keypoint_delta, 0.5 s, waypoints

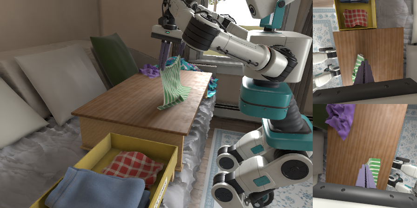R 144 221 1304, -16 99 5, 94 16 -30, 2. L 28 222 946, -16 99 6, -95 -16 28, 2. Base. Camera 1184, 1 39 92, 100 -2 0

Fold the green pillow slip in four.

R560444456492497502484497505 L558444456491496502482497504 B500500500
